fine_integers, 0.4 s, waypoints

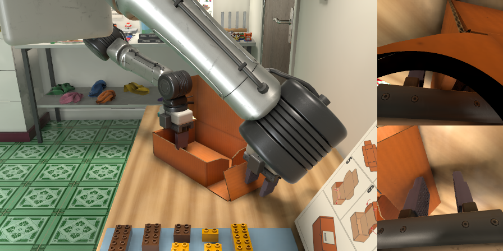R 388 -197 33, -5 25 -97, 17 -95 -25, 38. L 332 124 22, 0 0 -100, 18 -98 0, 36. Base. Camera -119 -817 510, 43 82 -39, 88 -47 -1
38759,-19727,3277,-28761,-2622,370,3796,33225,12388,2231,31275,2802,33,3611,0,0,0

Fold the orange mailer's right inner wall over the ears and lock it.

38630,-20271,3696,-27543,-2510,530,5598,32928,12508,1232,31328,2810,-42,3611,-4,-19,11
